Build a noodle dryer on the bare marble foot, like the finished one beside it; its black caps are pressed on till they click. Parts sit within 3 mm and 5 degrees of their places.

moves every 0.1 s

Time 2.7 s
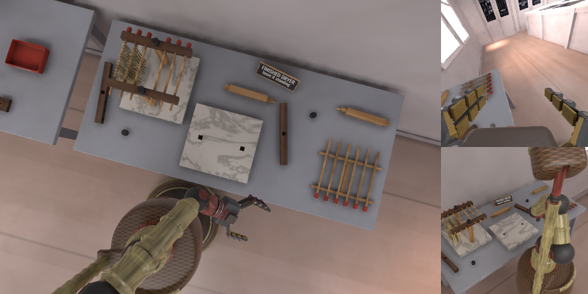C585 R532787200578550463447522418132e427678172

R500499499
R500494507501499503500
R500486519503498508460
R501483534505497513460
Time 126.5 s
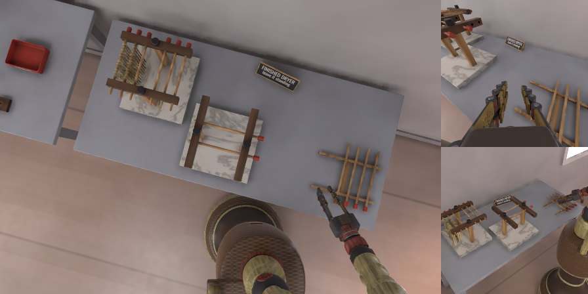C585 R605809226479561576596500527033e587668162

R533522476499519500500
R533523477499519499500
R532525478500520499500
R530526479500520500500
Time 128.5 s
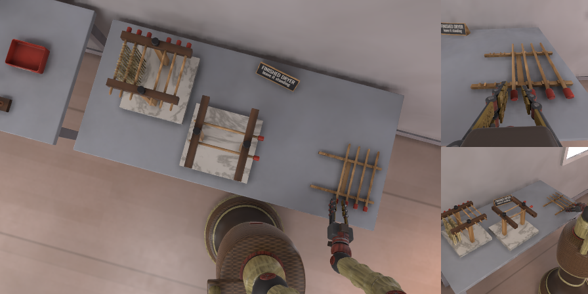C585 R629844213521561576596500474033e610697159

R499508499
hold
hold
Re497500500
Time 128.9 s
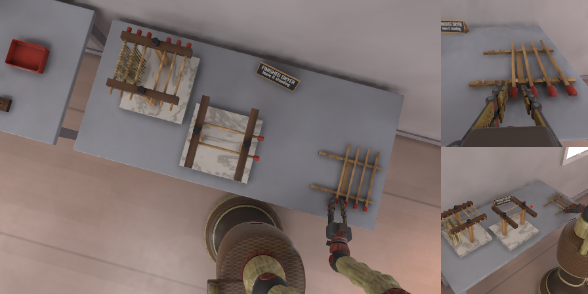C585 R629846213521561576596500474033e612699160

R499499499500500500475
hold
hold
hold
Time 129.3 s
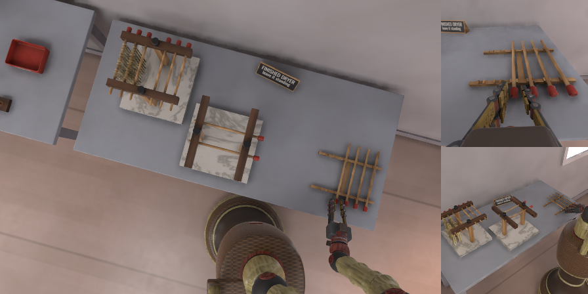C585 R629847213520561576596501474027e611700159

hold
hold
hold
hold
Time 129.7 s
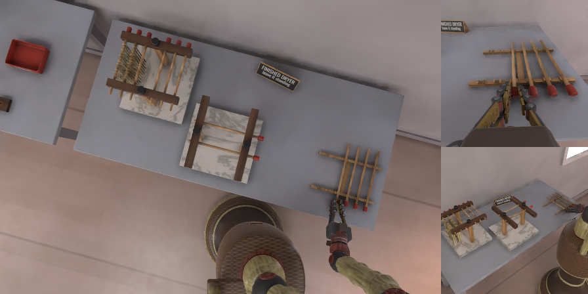C585 R629847213521561576596500474017e611700159

hold
hold
R498486500500499500500
R497473501500497500500
R494461503500493500500
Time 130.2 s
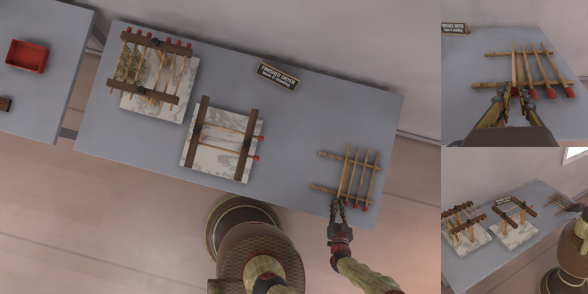C585 R629842213520562576597500475017e608695159

R491457505500488500500
R489455506500484500500
R487455508501481500500
R486458509501480500500
